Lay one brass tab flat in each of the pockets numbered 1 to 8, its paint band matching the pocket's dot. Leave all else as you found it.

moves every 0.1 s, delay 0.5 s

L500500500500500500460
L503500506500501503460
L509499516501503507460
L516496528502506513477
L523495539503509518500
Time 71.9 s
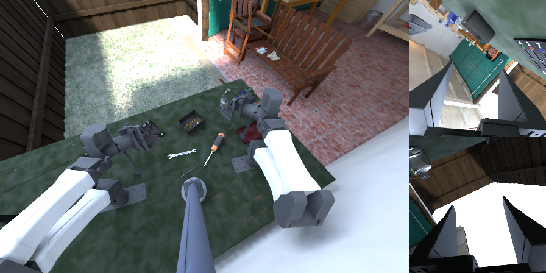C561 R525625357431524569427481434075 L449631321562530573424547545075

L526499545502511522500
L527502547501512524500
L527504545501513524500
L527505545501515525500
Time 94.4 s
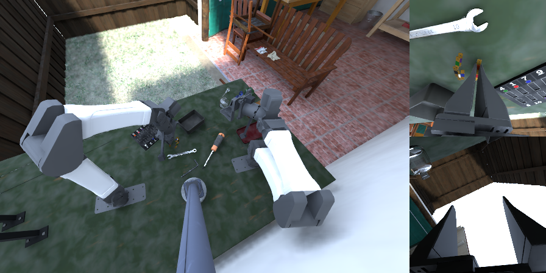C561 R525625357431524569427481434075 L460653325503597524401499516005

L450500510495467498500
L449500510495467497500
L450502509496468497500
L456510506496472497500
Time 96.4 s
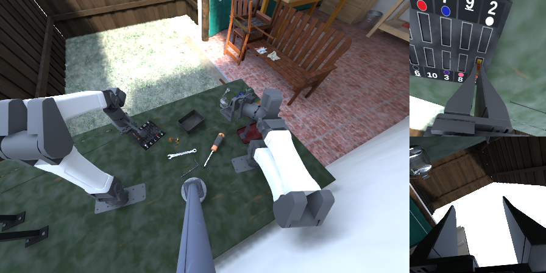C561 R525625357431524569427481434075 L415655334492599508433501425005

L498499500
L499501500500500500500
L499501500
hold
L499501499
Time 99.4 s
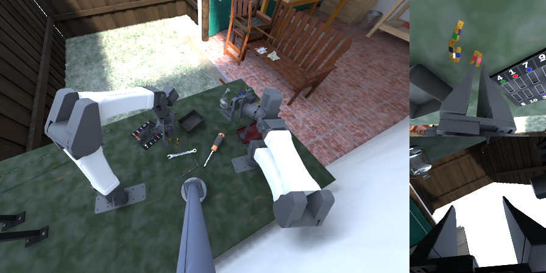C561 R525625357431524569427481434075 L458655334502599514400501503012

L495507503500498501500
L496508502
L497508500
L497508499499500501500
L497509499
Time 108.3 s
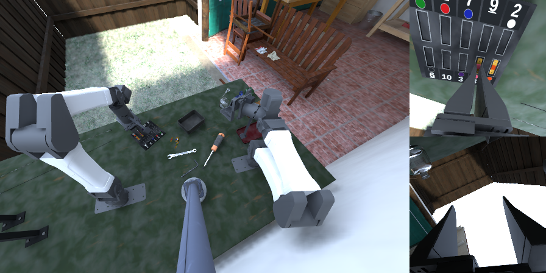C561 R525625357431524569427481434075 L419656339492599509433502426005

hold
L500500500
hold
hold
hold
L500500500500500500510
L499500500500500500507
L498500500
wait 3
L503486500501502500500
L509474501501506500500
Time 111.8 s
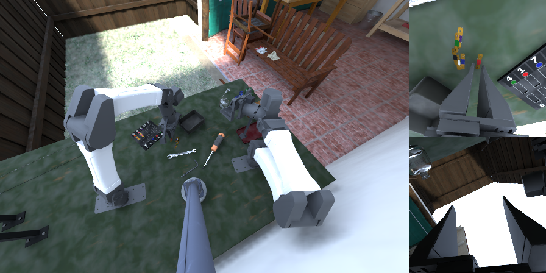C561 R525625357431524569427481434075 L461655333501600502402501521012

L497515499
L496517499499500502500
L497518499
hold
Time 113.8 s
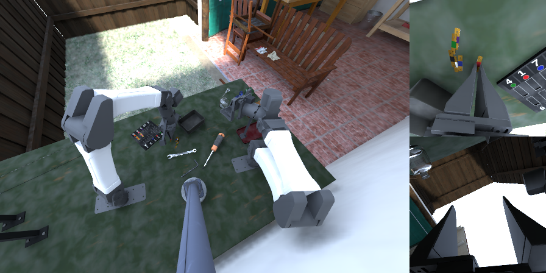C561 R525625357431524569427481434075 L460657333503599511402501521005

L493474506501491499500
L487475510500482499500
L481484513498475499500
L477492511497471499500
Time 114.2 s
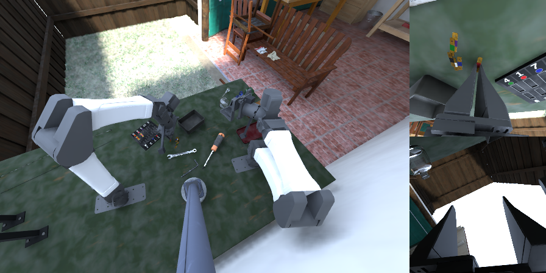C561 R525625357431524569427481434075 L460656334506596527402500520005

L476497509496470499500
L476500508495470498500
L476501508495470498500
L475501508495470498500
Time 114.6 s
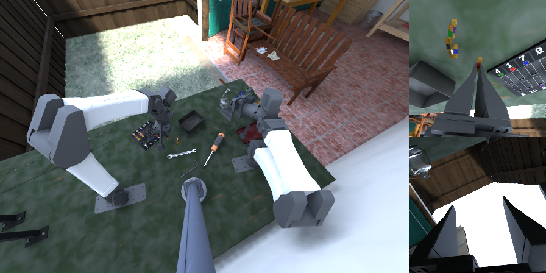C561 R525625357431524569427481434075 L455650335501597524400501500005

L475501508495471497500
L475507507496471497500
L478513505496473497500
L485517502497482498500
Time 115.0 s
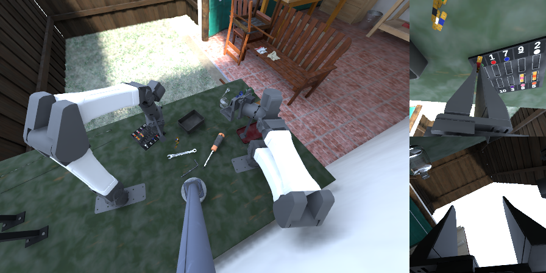C561 R525625357431524569427481434075 L446649339495598518408502461005

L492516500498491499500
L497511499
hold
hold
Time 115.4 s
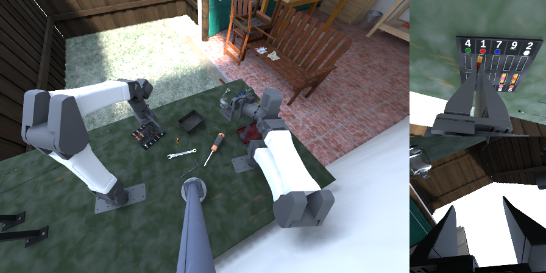C561 R525625357431524569427481434075 L437651341493599510428502431005

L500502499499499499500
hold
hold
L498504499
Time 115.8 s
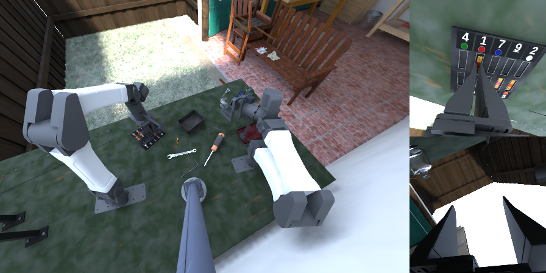C561 R525625357431524569427481434075 L435655342493599509433502425005

L498505500
L498505500500500499500
hold
hold
hold
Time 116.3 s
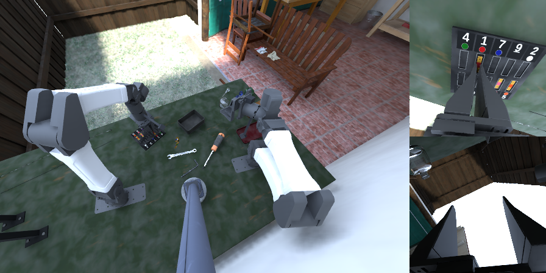C561 R525625357431524569427481434075 L434655342493599509434502425005

L500500500500500500500
hold
hold
hold
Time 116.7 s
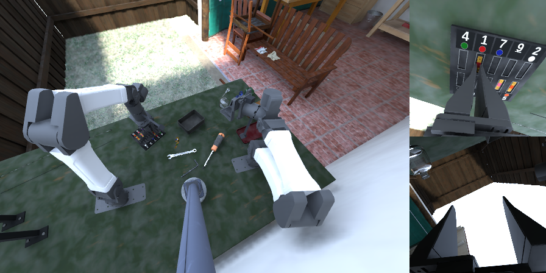C561 R525625357431524569427481434075 L434656342494599509434503425005

L500500500500500500510
L500501499500500500507
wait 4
L499495501
L500491502501501500500
L500493503500502499500
L499499503500502499500
hold
hold
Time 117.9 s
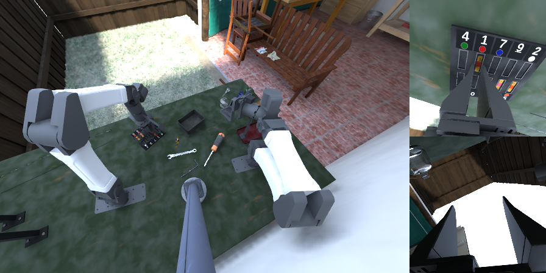C561 R525625357431524569427481434075 L434656342494599509434503425012

L501503500499501500488
L502506497
L501507497499501500500
L501508497
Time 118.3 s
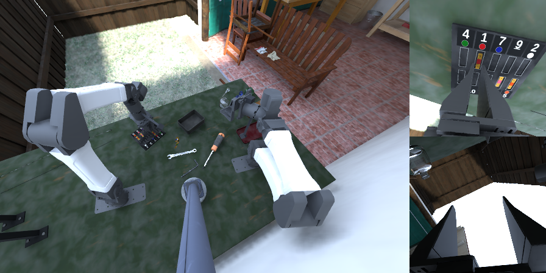C561 R525625357431524569427481434075 L434654342495599509432503427012

L500507497498501501500
L499508497
hold
hold
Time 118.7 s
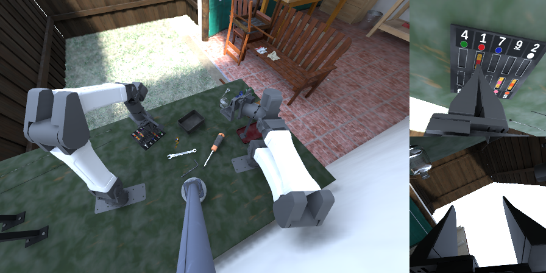C561 R525625357431524569427481434075 L434655342494600508432502427000

L502506496499500501500
L504504495499499501500
L505504494499498501500
L504504494
hold
L502504495499500500500
hold
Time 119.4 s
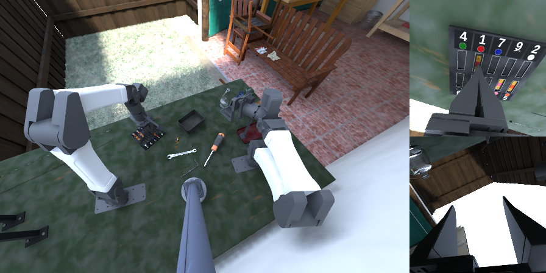C561 R525625357431524569427481434075 L434656342494599508432502427000

hold
L501502498499500500500
L501499499500500500500
L501496500501500500500
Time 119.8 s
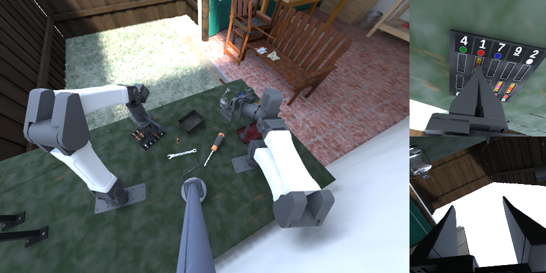C561 R525625357431524569427481434075 L435656341493599509433502426000

L501493501
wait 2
L502496502
hold
L502494502501501500500
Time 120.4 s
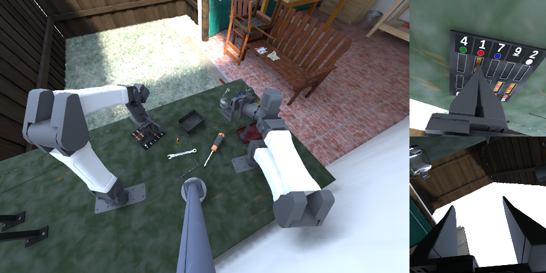C561 R525625357431524569427481434075 L435655341493599509433502426000

L503485501501502500500
L508476500501506500500
L522478495501515500500
L537487490501525501500
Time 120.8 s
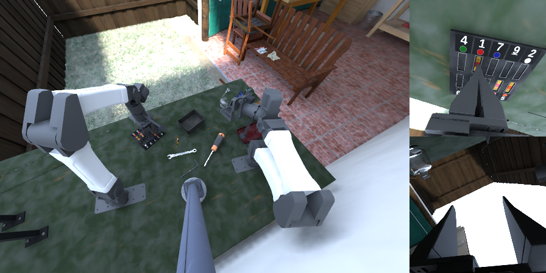C561 R525625357431524569427481434075 L435655341493599509433502426000

L545495487500531501500
L548497487501533501500
L548499487501533501500
L548501485501534501500
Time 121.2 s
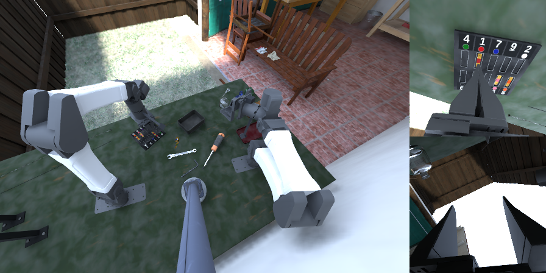C561 R525625357431524569427481434075 L439649340494599510427502432000

L540510487500529501500
L532519489500523501500
L520522493499514500500
L509518497500506500500
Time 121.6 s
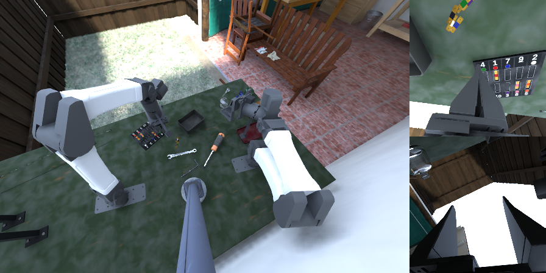C561 R525625357431524569427481434075 L457647335498599513405502468000

L502511498
hold
hold
hold
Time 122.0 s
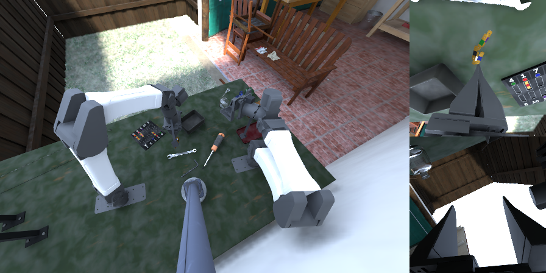C561 R525625357431524569427481434075 L469652332501599514400501498000

L498505500499498501500
L496508501499497501500
L497509500
L497509500500498501500
L497508500500499501500
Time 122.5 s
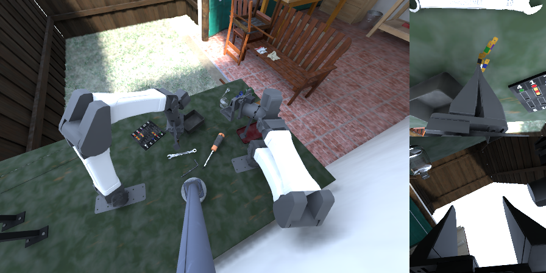C561 R525625357431524569427481434075 L470654331502599514400502499000

L496510500499499501500
L496510499
hold
hold
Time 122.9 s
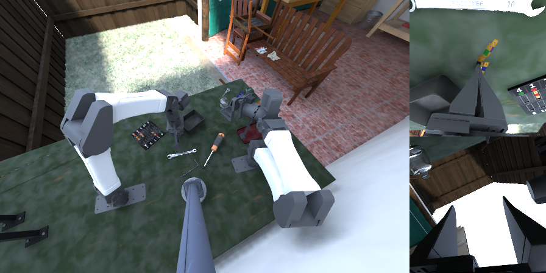C561 R525625357431524569427481434075 L470656331501599513400501497000

L504509499
L512508499500500502500
L517508500
L518506500
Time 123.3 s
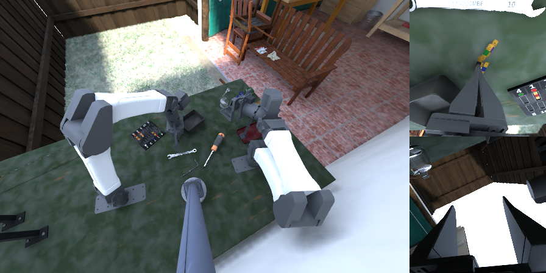C561 R525625357431524569427481434075 L469656331501599513400502496000

L514501501500500500500
L508495502499500498500
L498496502493501498500
L492500500488502498500
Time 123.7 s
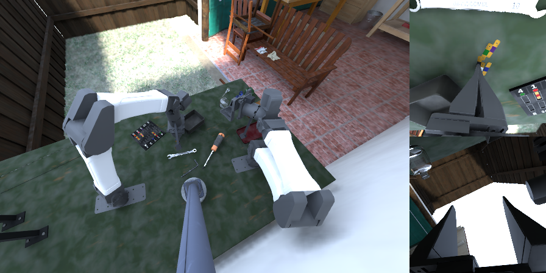C561 R525625357431524568428481434075 L473656331500599514400501496000

L491502501490501499500
hold
hold
hold
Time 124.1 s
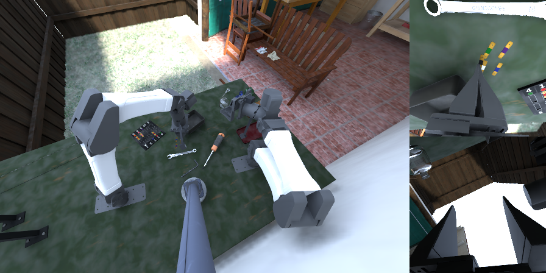C561 R525625357431524569427481434075 L475655332502599511400502497000

L492494503501505500512
L485491505501509500500
L483495506502510500500
L486501505501509500500
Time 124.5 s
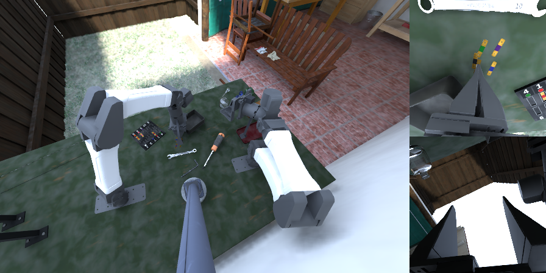C561 R525625357431524569427481434075 L473655331502600502400502498000

L492503501
L496501501
hold
hold
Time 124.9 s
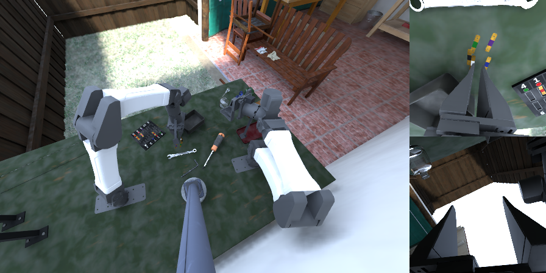C561 R525625357431524569427481434075 L469654333502600503400502506012

L499504499
L499509498499499500500
L498510498499499501500
L499510499499500501500
L498511500499500501500
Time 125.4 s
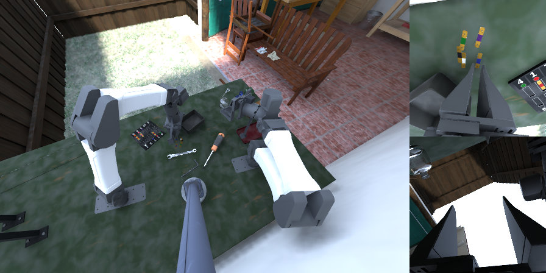C561 R525625357431524569427481434075 L467655334502600503401502511012

L498514499499500502500
L497517499
L496519500499500503500
hold
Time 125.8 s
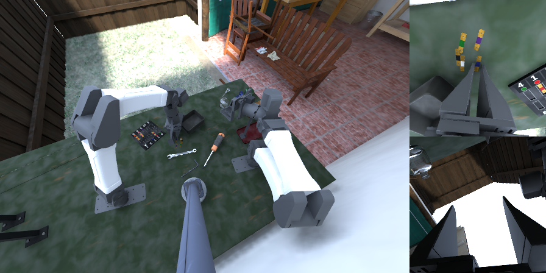C561 R525625357431524569427481434075 L467657333502600503401501510012

hold
L496519500498499503496
hold
L497520499499500503497
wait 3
L497516497505500502500
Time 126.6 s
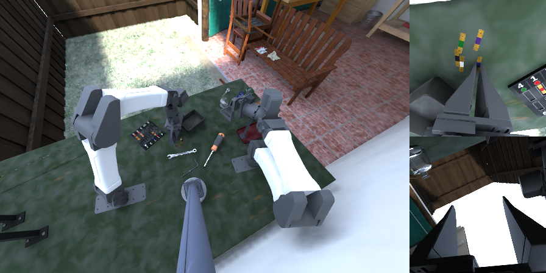C561 R525625357431524569427481434075 L466657333501600502400501510006

L496514493511501502504
L490520484512501504500
L486524479509500506500
L492509491509499503500
L499490502507499500500
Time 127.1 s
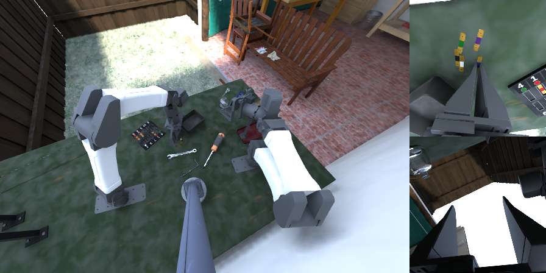C561 R525625357431524569427481434075 L467657333502600505401501510005

L498478505503498499500
L494470503501495499500
L483471505500486498500
L472477506498477498500
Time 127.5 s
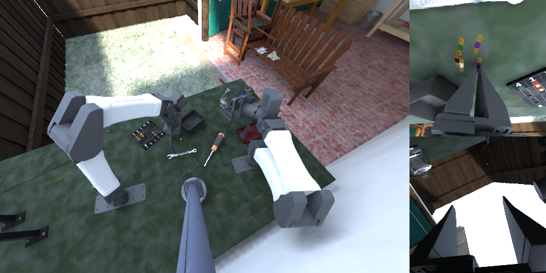C561 R525625357431524569427481434075 L467656332503596526401501510005

L463488506496471498500
L462495506495470498500
L461499505495470497500
L460500503495469497500
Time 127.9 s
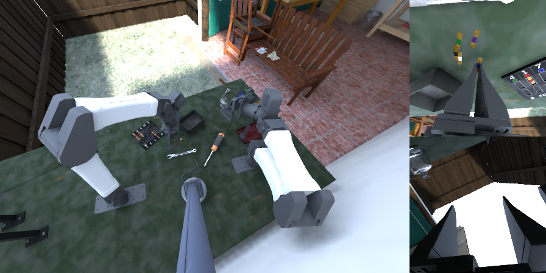C561 R525625357431524569427481434075 L463649333501597526400500502005

L459501502495469497500
L461503502495470497500
L467512502496474497500
L474520501496480497500
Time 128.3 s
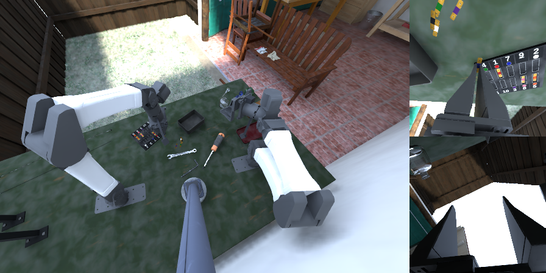C561 R525625357431524569427481434075 L449646335495598519406502465005

L485523500497488498500
L494519499
L498511499
hold
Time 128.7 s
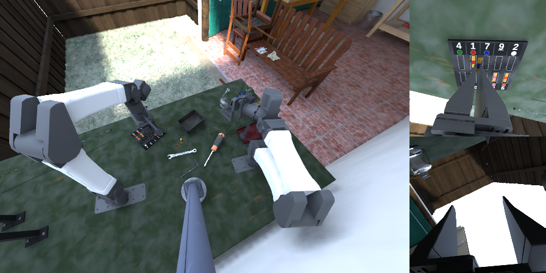C561 R525625357431524569427481434075 L435648337493599511426502433005

L501503499
hold
hold
L500504499
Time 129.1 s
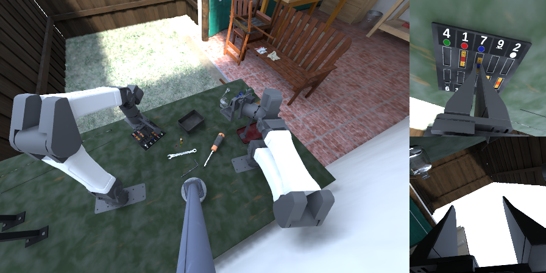C561 R525625357431524569427481434075 L431655337493599509433502425005

L500505500500499500500
hold
hold
hold
L500502499499499500510
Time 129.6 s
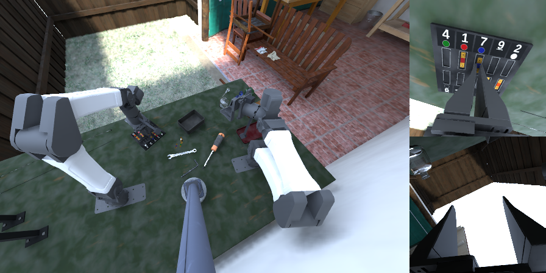C561 R525625357431524569427481434075 L431655337493599509433502425005

L500502499499499500507
hold
hold
hold
hold
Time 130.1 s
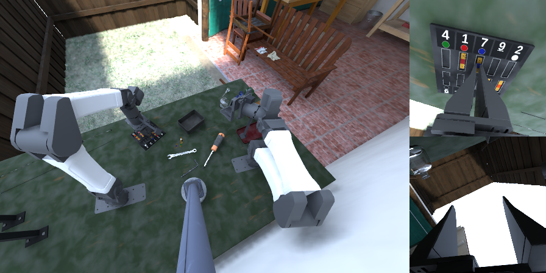C561 R525625357431524569427481434075 L431656337493599509434502425014

L504487500500502500500
L509474499501507499500
L521474495500516499500
L532484490499526498500
L540493486498532498500
L540498486497533499500
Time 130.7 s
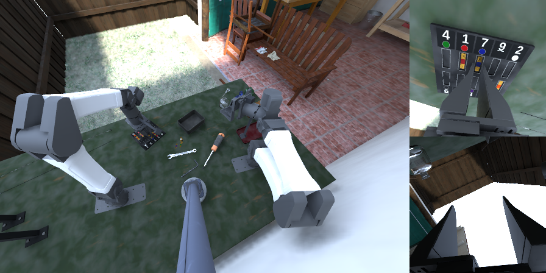C561 R525625357431524569427481434075 L431655337493599509433502425012

L541500486497533499500
L541501485497534500500
L541500485497534500500
L540501485497533500500
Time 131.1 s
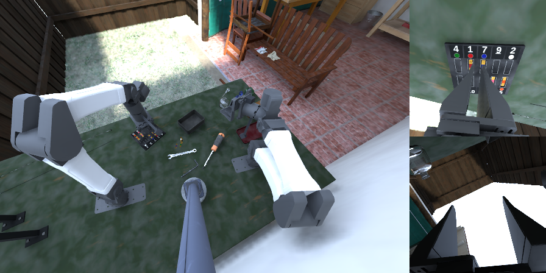C561 R525625357431524568428481434075 L442648333498600509415503447012

L536508487497529500500
L529517489498524500500
L517521492498515501500
L507518495
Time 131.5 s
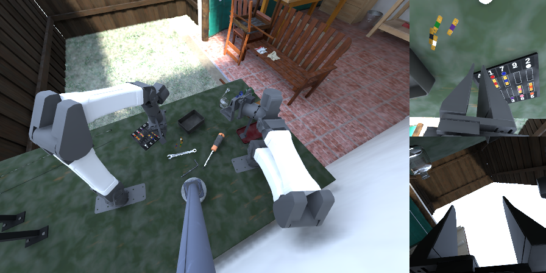C561 R525625357431524569427481434075 L457648328501600506401502488012

L501512496
hold
hold
L500502499
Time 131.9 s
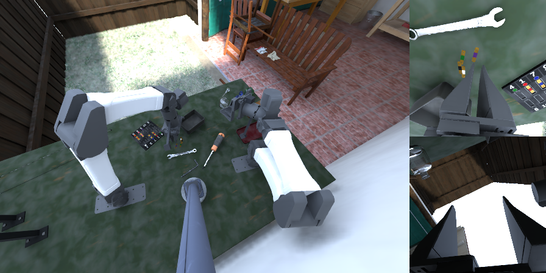C561 R525625357431524569427481434075 L468653324502600503402502520012

hold
L498504501499500500500
L497506503
L498508502
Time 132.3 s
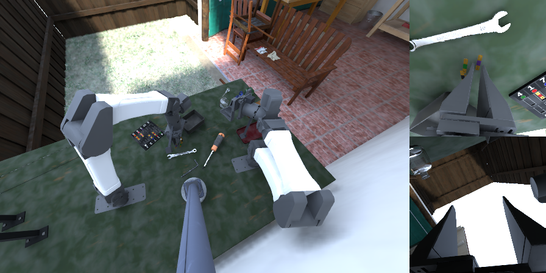C561 R525625357431524569428481434075 L468655324502600502402501521012

L498508501499500501500
L498509500
L497511500499500502500
L497514499
L496516500499500503500
hold
